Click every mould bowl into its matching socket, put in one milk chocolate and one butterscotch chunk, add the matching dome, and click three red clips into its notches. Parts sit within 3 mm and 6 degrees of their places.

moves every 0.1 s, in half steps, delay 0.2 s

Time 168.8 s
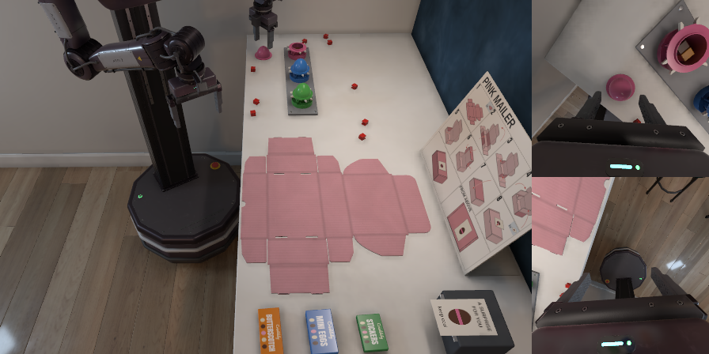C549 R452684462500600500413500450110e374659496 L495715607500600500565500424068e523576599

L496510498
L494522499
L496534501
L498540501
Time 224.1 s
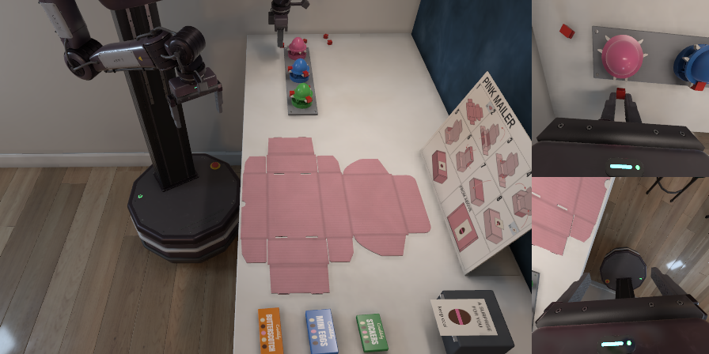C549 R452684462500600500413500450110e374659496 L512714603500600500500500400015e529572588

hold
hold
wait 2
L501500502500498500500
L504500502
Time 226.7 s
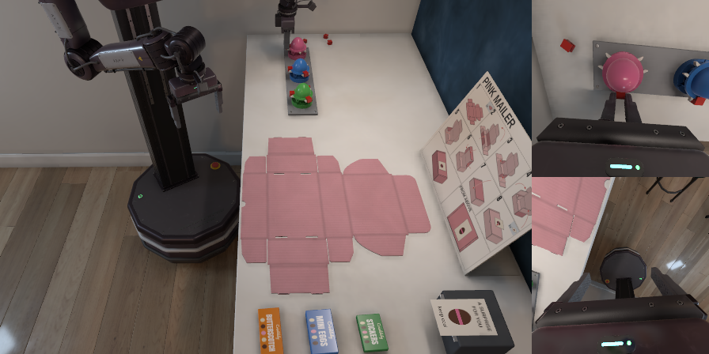C549 R452684462500600500413500450110e374659496 L517715603500600500500500400015e529572588

L493500501500498500500
L497498500
hold
L498492501
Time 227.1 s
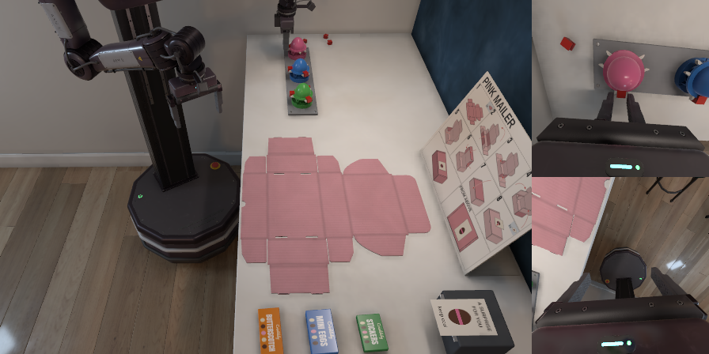C549 R452684462500600500413500450110e374659496 L516715603500600500501500400023e529572588

L498482501
L508462506500498500500
L526438515500496500500
L550436529500492500511
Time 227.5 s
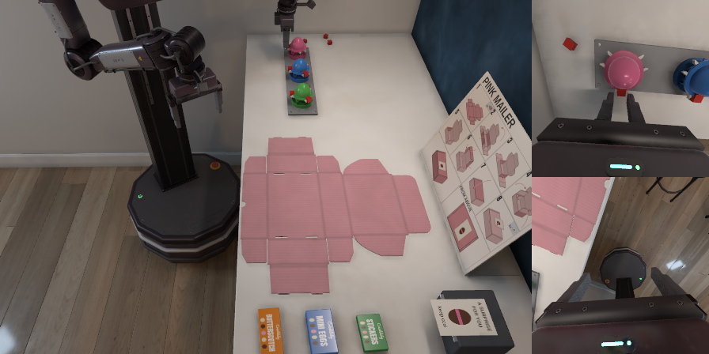C549 R452684462500600500413500450110e374659496 L517711603500600500502500400023e529569587

L577456542500488500500
L597478554500484500500
L607492559500482500500
L607502559500484500500
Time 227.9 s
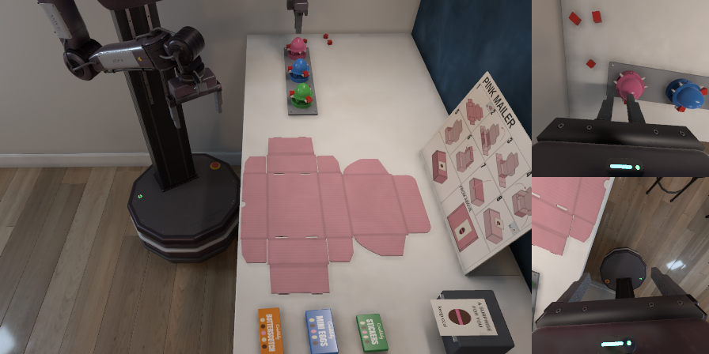C549 R452684462500600500413500450110e374659496 L533701612500600500510500401032e528561583

L607508559499484498500
L595524551499484498500
L574546542502488499500
L549564527502492499500
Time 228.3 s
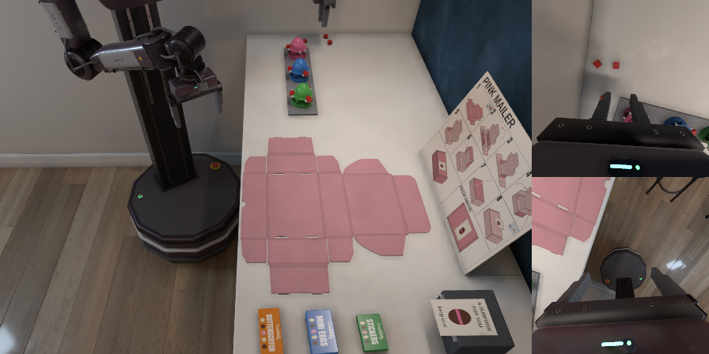C549 R452684462500600500413500450110e374659496 L557704624500600499523499403034e528571589

L524570514
L507558505
L498534501
L497514500
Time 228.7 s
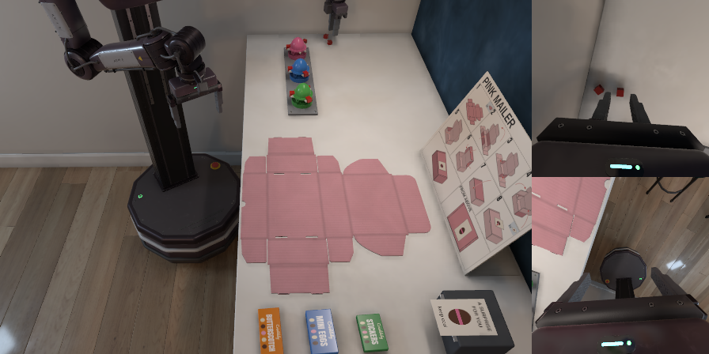C549 R452684462500600500413500450110e374659496 L564718628499600499527500404034e527588594

hold
hold
hold
hold
hold
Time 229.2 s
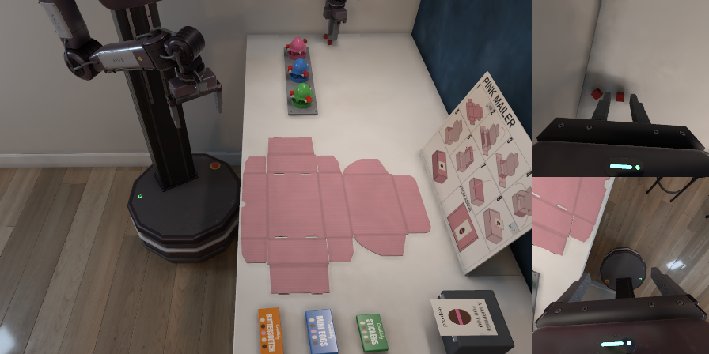C549 R452684462500600500413500450110e374659496 L564720628500600500526500404034e526590594

L497502500
L497506500
L496514498
L497518500
L497516503
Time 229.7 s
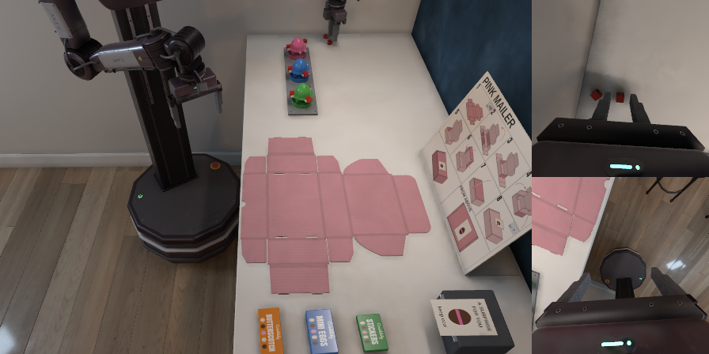C549 R452684462500600500413500450110e374659496 L564723627500600500526500404034e526592595

L497510503
hold
L496500498500500500466
hold
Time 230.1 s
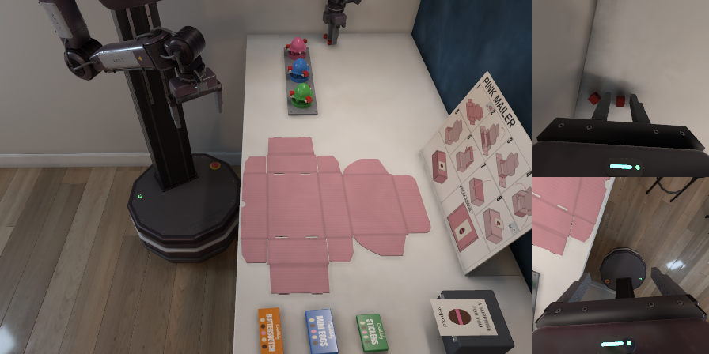C549 R452684462500600500413500450110e374659496 L564725628500600500526500404034e525594595

hold
L498498501
hold
hold
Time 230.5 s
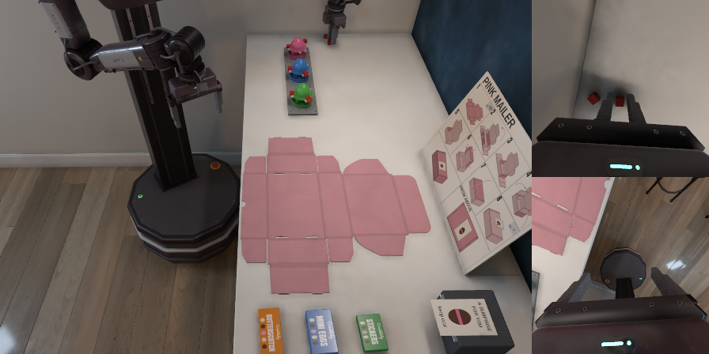C549 R452684462500600500413500450110e374659496 L564725628500600500526500404015e525595595

L497496500
L496490501
L492478499502496499500
L478456492500484500500
L459436485500470500500
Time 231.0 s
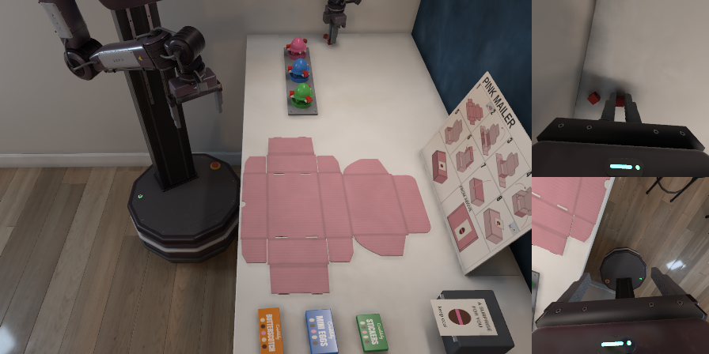C549 R452684462500600500413500450110e374659496 L564723628500600500527500404014e526592595

L433440475500450500500
L413454468500434500500
L407476463497428500500
L409494466498432501500
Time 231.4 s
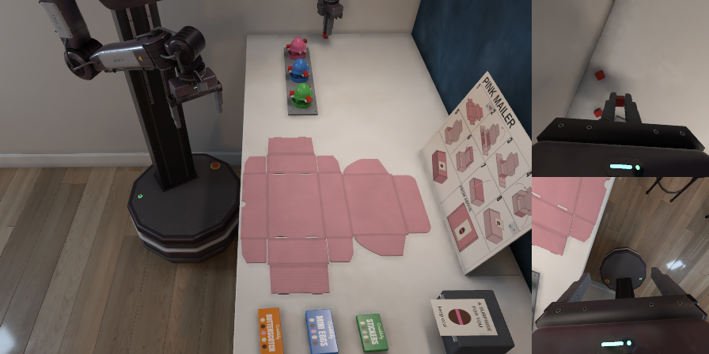C549 R452684462500600500413500450110e374659496 L553712623500600501554500416014e528575590

L433510475498448501500
L457520486500468500500
L478522492500484500500
L490518498
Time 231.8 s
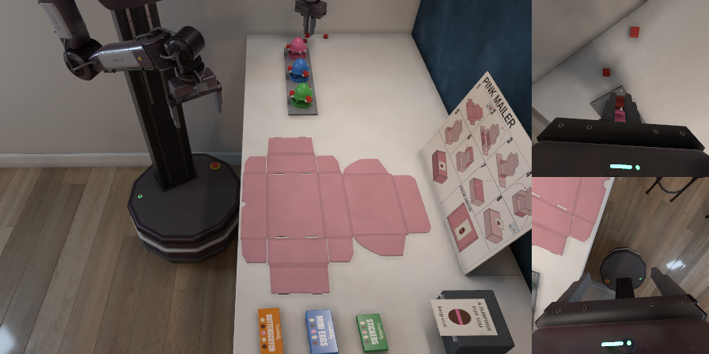C549 R452684462500600500413500450110e374659496 L536712617501600500586500449014e528572590

L497510500
L497502500
hold
hold
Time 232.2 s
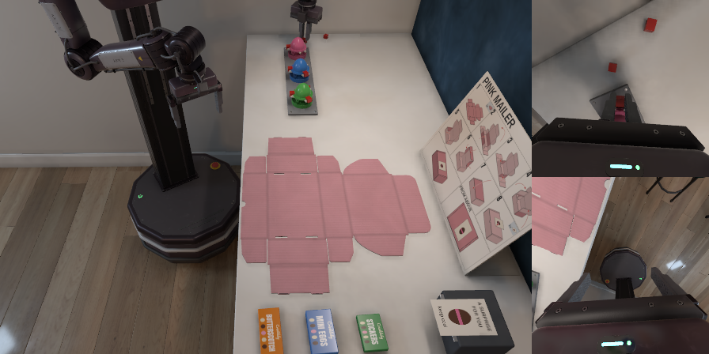C549 R452684462500600500413500450110e374659496 L535715617500600500587500451014e528574591

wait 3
L498498501
L500498503
hold
hold
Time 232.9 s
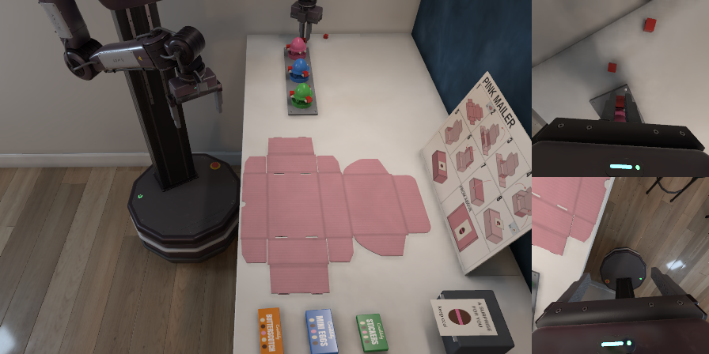C549 R452684462500600500413500450110e374659496 L536715617500600500587500451014e528574591

hold
L496500498
L495500494
L491498486
L489496483
L485498482
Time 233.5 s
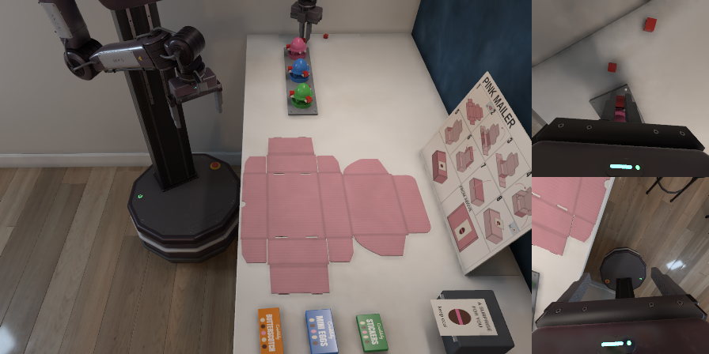C549 R452684462500600500413500450110e374659496 L535715616500600500587500451014e528574591

L486498480
L486498480
L485500479498500501500
L484500477
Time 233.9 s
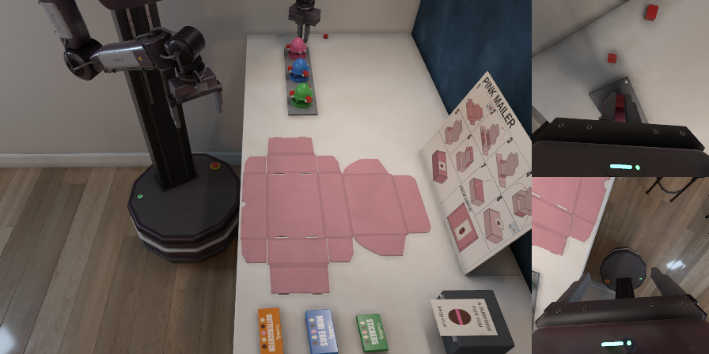C549 R452684462500600500413500450110e374659496 L533715612501600502587500451014e528572590

L482500476
hold
L482500479
L487500487
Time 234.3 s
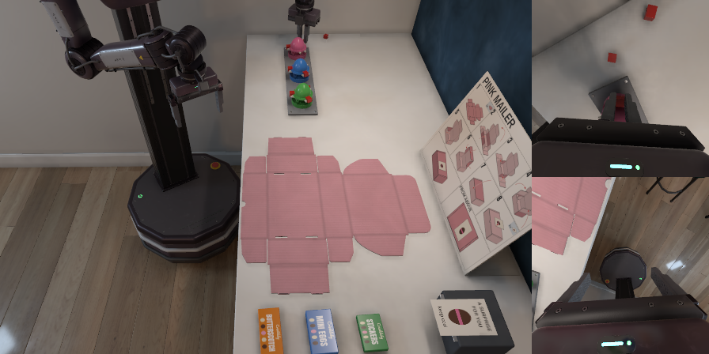C549 R453684462500600500413500450110e374659496 L533715612502600503587500451014e528572590

L493500495
L496500501
L499500506
L501500507
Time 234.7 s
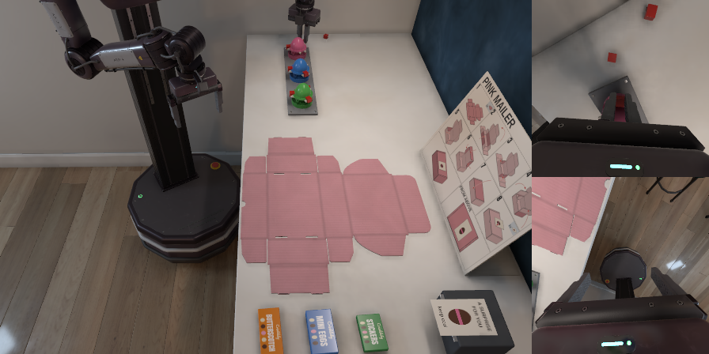C549 R452684462500600500413500450110e374659496 L533715612501600501587500451014e528572590

hold
hold
L499498506502500499510
L499498506502500499508
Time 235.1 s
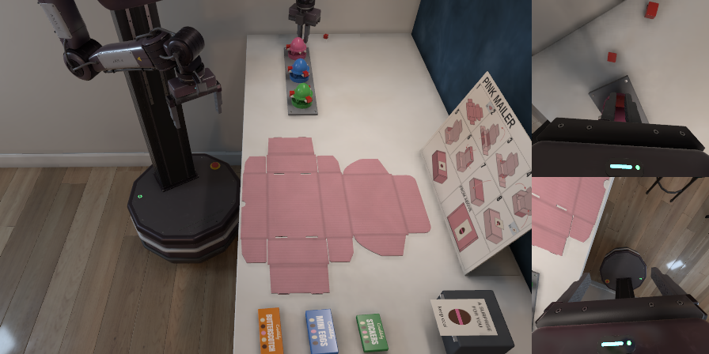C549 R452684462500600500413500450110e374659496 L533715612500600499587500451014e528573590

hold
hold
hold
hold
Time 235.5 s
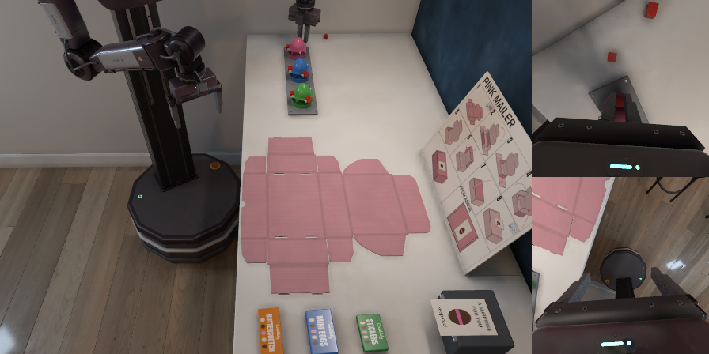C549 R452684462500600500413500450110e374659496 L533715613500600500587500451023e528573591

L498492501
L498478501
L499472514507502496500
L501476536519506489500
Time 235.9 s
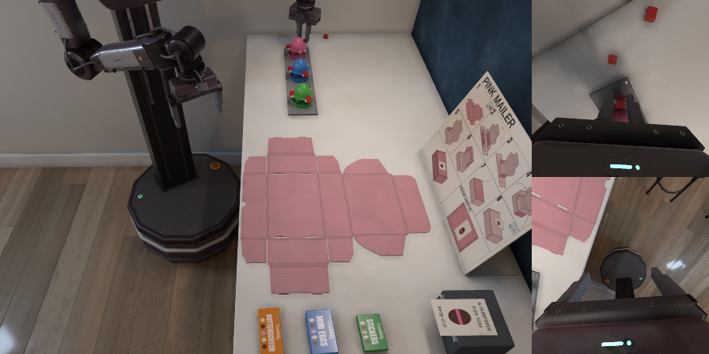C549 R452684462500600500413500450110e374659496 L534712614501600501587500450022e528571590

L506486555529510481511
L510496568536512478500
L506514560533510480500
L504534536520506486500
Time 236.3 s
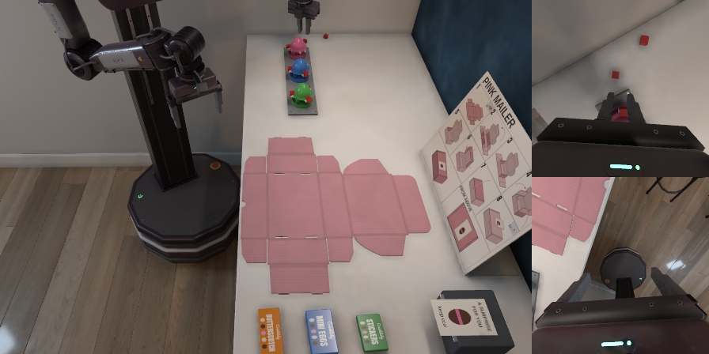C549 R452684462500600500413500450110e374659496 L536711626515596522583500444033e528570589

L502542514
L498532504
L497518503502500499500
L497506500
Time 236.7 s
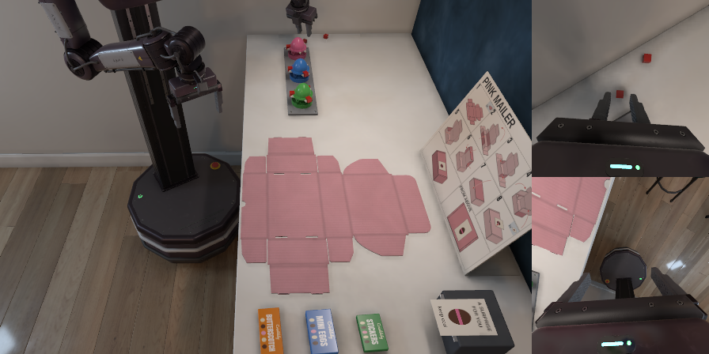C549 R452684462500600500413500450110e374659496 L536718629519594527582500443033e528578592

hold
hold
hold
hold
L497502500
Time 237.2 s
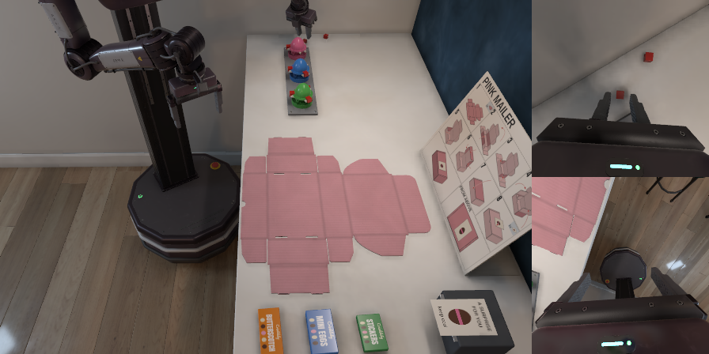C549 R452684462500600500413500450110e374659496 L536719629520594528582500443033e528579592

L497508500
L497520500
L497528500
L497522500
L497512500
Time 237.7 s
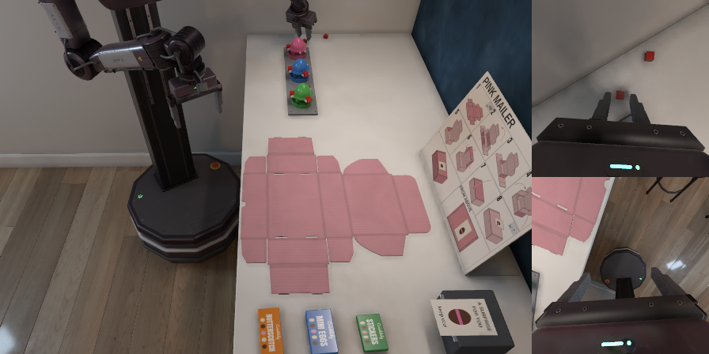C549 R452684462500600500413500450110e374659496 L536722629520594528582500443033e527583593

L500504500
hold
hold
L496498501500500500478
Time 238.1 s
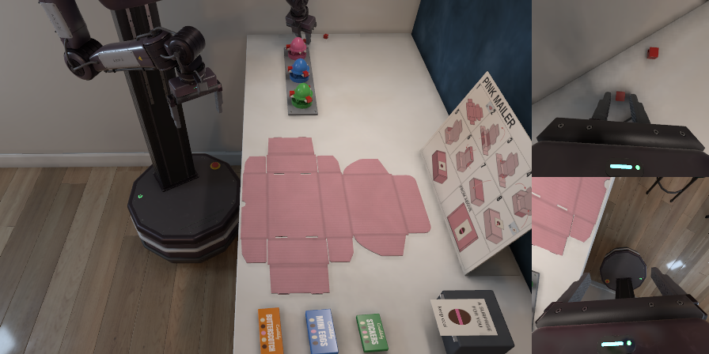C549 R452684462500600500413500450110e374659496 L536725629520594528582500443033e527585594

hold
hold
hold
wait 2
L500498500
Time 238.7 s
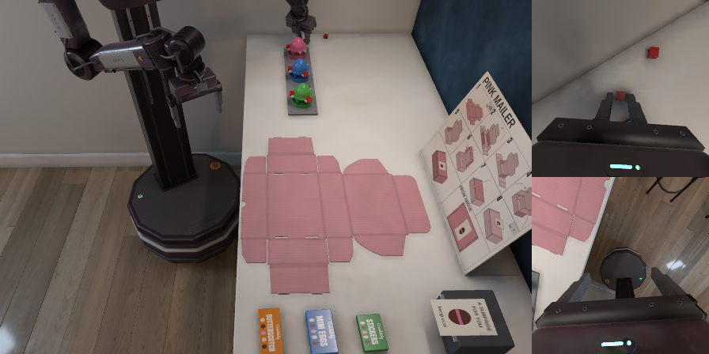C549 R452684462500600500413500450110e374659496 L536725629520594528582500443015e527585594

L505498496
L511496491
L524494485
L535492479
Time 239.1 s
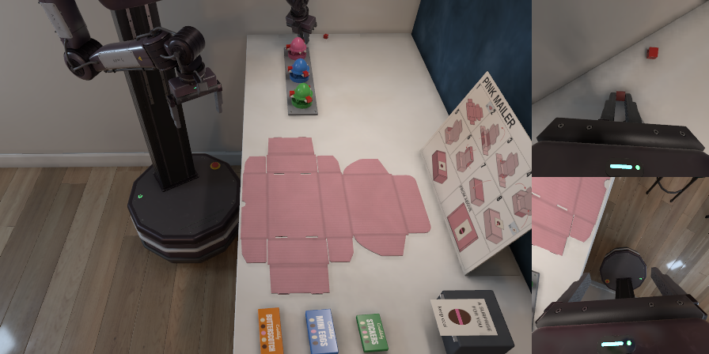C549 R452684462500600500413500450110e374659496 L537725628520594528582500443015e527585593

L542494475
L545496476
L545498473
L544500474
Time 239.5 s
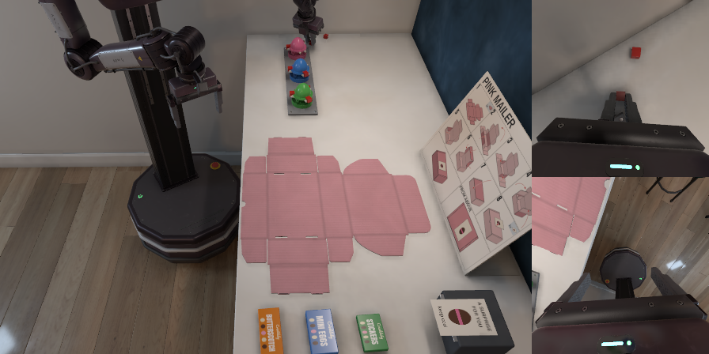C549 R452684462500600500413500450110e374659496 L545724623520594528582500443015e528583593

L542502473
L538502476
L527502483
L515502490
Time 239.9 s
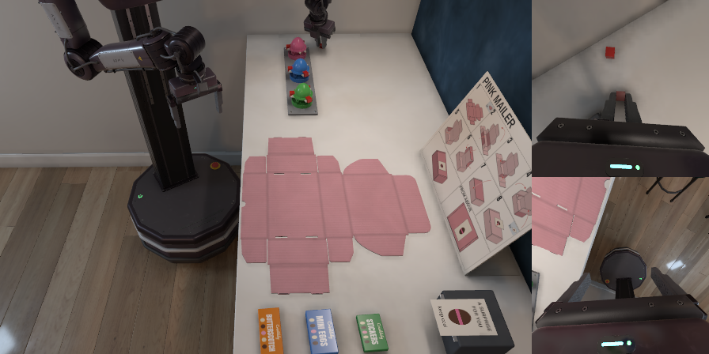C549 R452684462500600500413500450110e374659496 L555724617520594528582500443015e528585593

L505500496
L500500500
hold
hold
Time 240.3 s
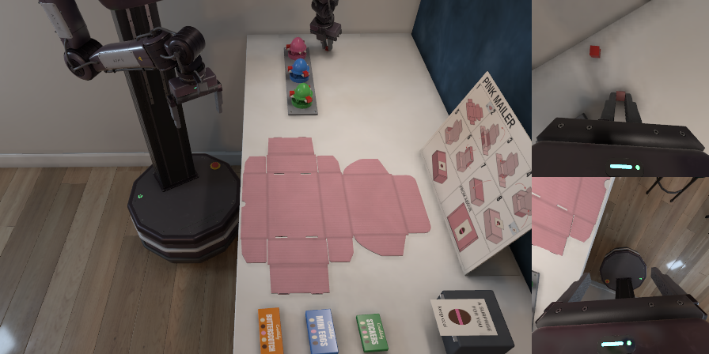C549 R452684462500600500413500450110e374659496 L559725615520594528582500443015e528586593

L497500500500500500519
hold
hold
hold
hold
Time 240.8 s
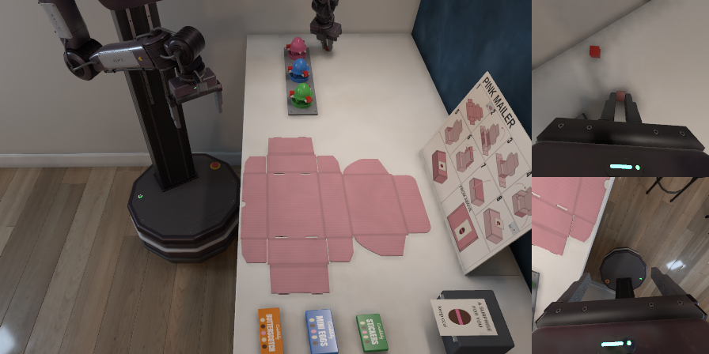C549 R452684462500600500413500450110e374659496 L559725615520594528582500443031e528586593

L498496501
hold
L497488500498500501500
L497480500494500505500
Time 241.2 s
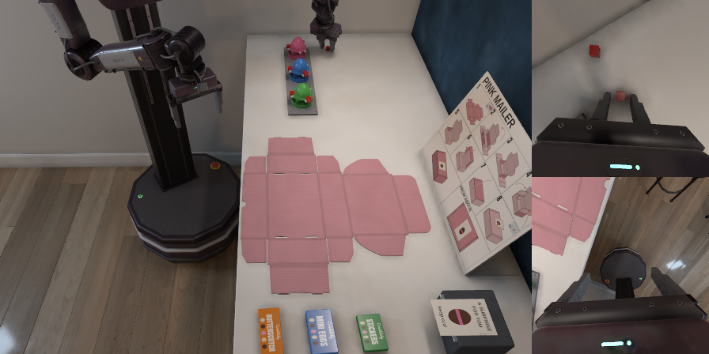C549 R452684462500600500413500450110e374659496 L559725615520594528582500443034e528586593

L496476501483500511500
L494476499474500516500
L495484497470500520500
L495494497468500521500
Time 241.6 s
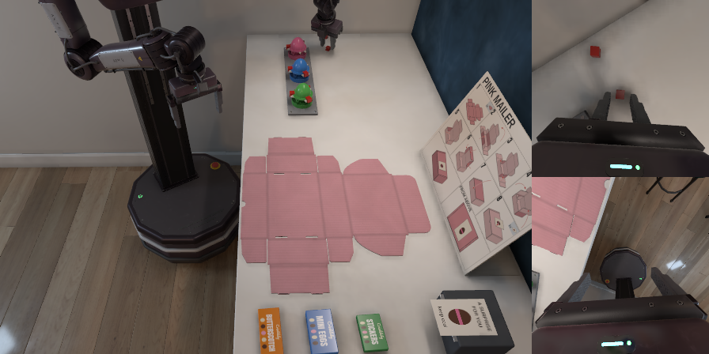C549 R452684462500600500413500450110e374659496 L559721615514597520582500443034e528580592

L496498498476500515500
L497498500488500507500
hold
L496498498498500501500
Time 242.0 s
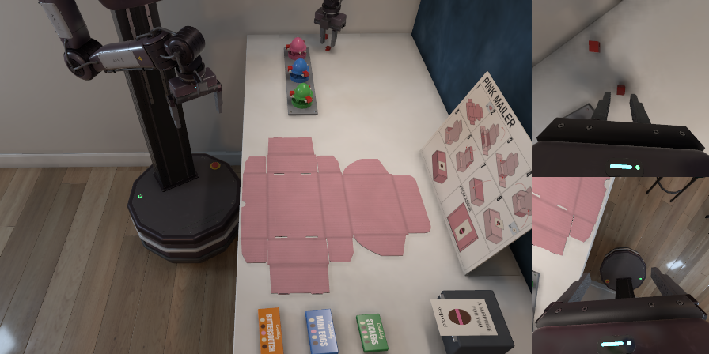C549 R452684462500600500413500450110e374659496 L558720614501600500582500443034e528582593

hold
hold
hold
L505502512
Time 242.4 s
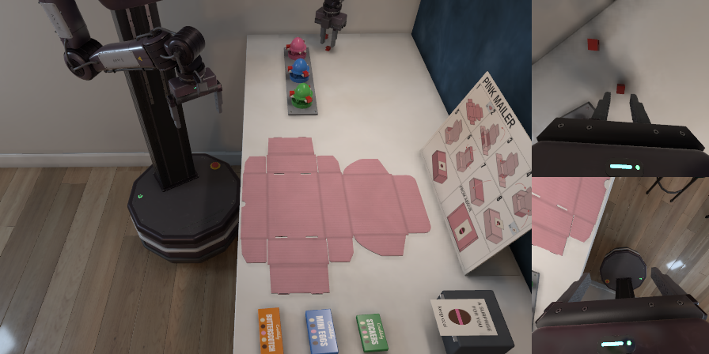C549 R452684462500600500413500450110e374659496 L558720614500600500582500443034e528582593

L511506519
L507514518
L503518510
L500516503
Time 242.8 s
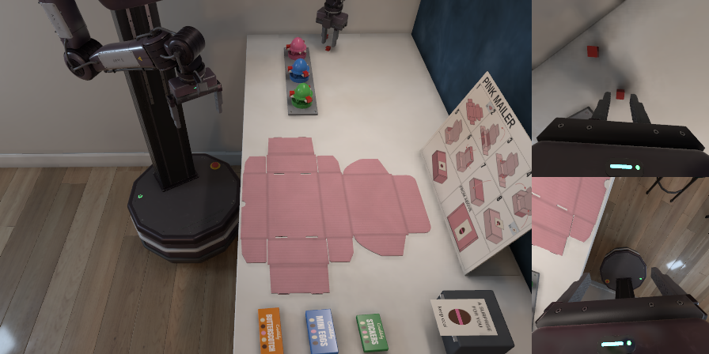C549 R452684462500600500413500450110e374659496 L560722617500600500582500443034e527586593

L500508500
L497502500
L497500500502502499466
hold
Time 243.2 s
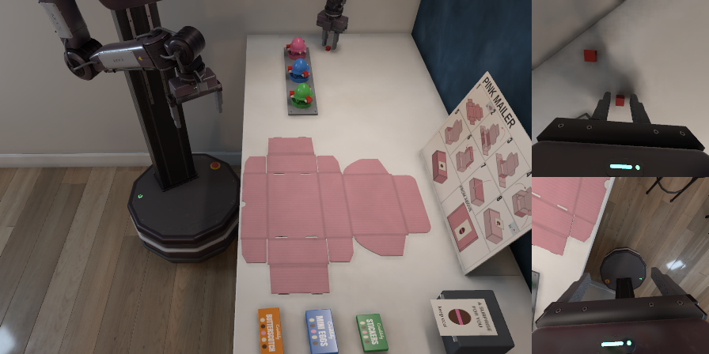C549 R452684462500600500413500450110e374659496 L560725617500600500582500443034e527589594

L498498501500500500500
hold
hold
hold
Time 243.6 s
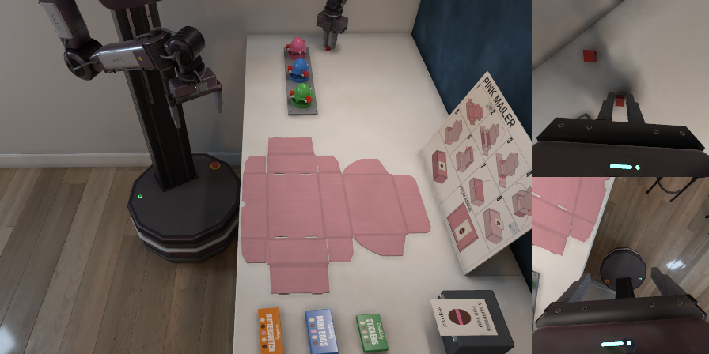C549 R452684462500600500413500450110e374659496 L561725617500600500582500442015e527589594

L496496501
L497490500
L495478497
L487454485
L477438470500498500500
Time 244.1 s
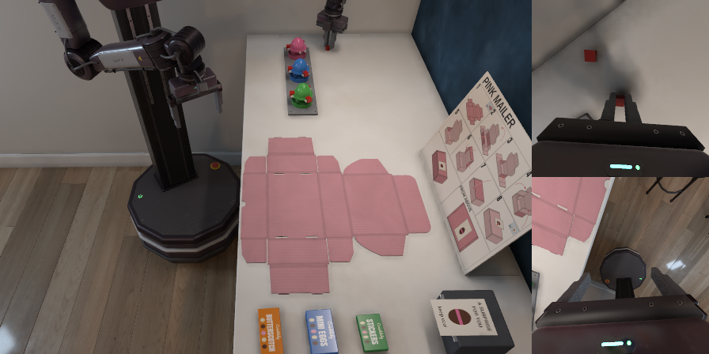C549 R452684462500600500413500450110e374659496 L560723617500600500582500442015e527586593

L462442445500494500500
L447460424500494500500
L440480412498494501500
L439494408498492501500
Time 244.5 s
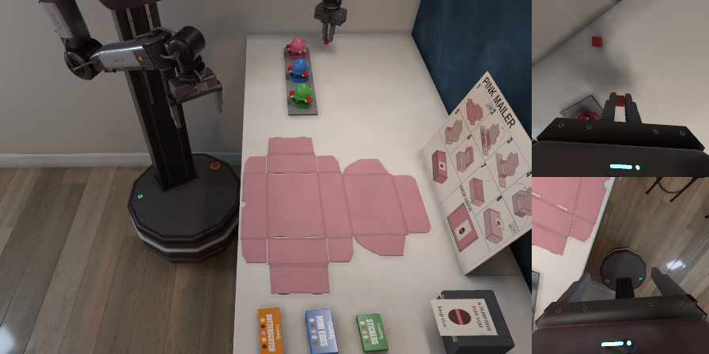C549 R452684462500600500413500450110e374659496 L554712608500600500583500444015e528571590

L438498411500492500500
L442500418500494500500
L455508436
L470514458500498500500
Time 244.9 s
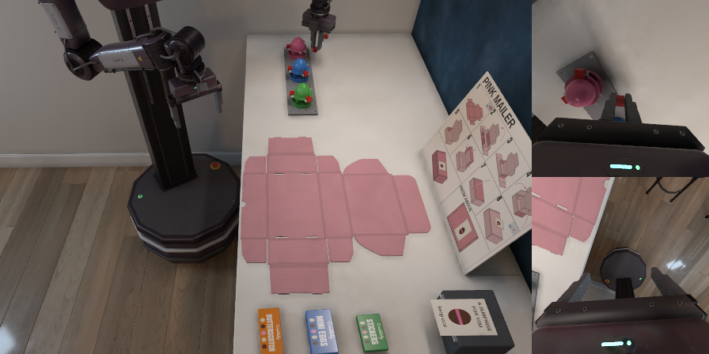C549 R452684462500600500413500450110e374659496 L540711586500600500586500449015e527566589

L484518477
L494516492
L497510500
hold
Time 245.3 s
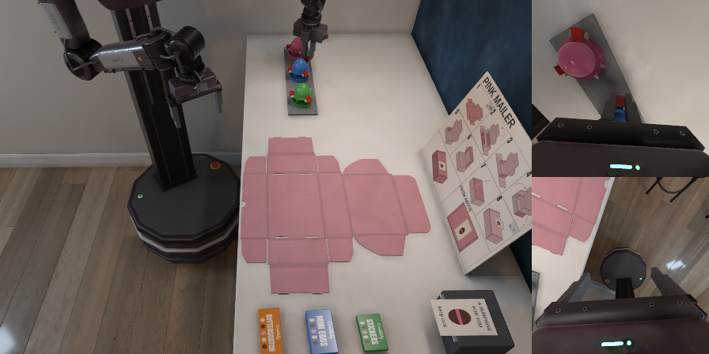C549 R452684462500600500413500450110e374659496 L536715580500600501587500450015e527570590

hold
hold
hold
L497498500
L495498497499498498500
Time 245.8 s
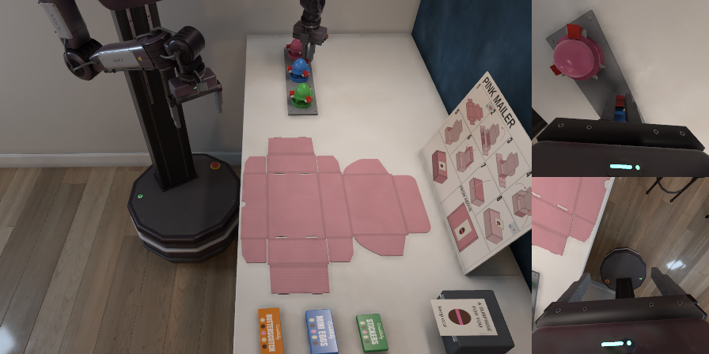C549 R452684462500600500413500450110e374659496 L536715580500600500587500450015e527571590

L491498489
L489498483500500500500
L486498480
L485498479
L486498480
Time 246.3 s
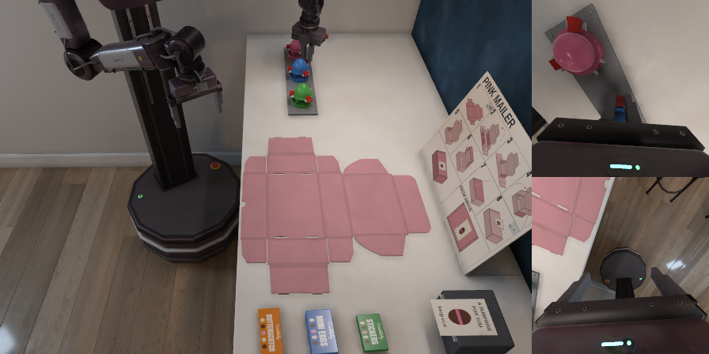C549 R452684462500600500413500450110e374659496 L534715577500600500587500451015e527571590

L485498479
L484498477
L484500477
L484500477
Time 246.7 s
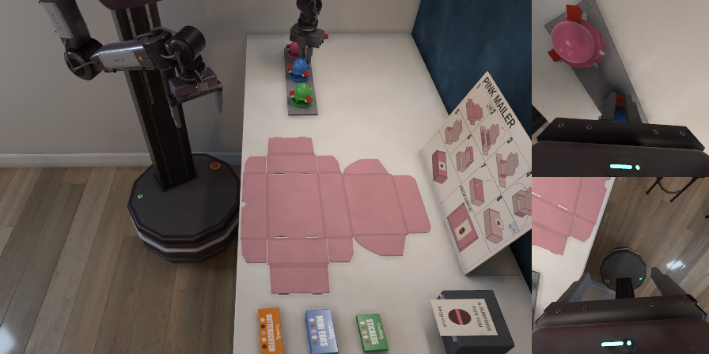C549 R453684462500600500413500450110e374659496 L533715576502600502587500451015e528571591

hold
L488500486
L493500495
L497500503
